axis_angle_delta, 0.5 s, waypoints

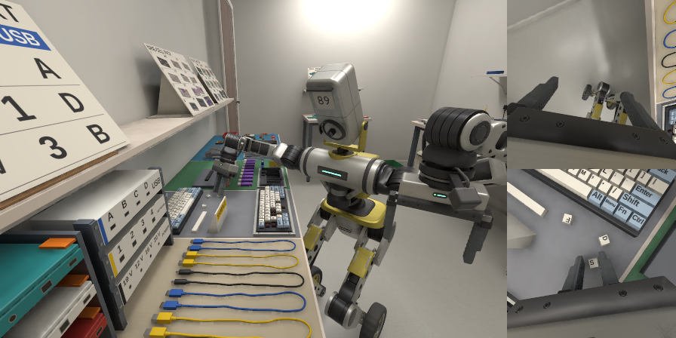R 380 -345 831, 43 -2 -90, -4 -100 0, 26. L 400 340 954, 0 0 -100, 19 -98 0, 110. Base. Camera 865 384 1239, -64 -68 -35, -72 69 -4

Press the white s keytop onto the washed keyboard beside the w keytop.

right position: 0.0 0.0 -1.0; rotation: 0.04 -0.08 1.00 0.5; gripper: 1.5
left position: 0.0 0.0 0.1
base: 0.0 0.0 0.0
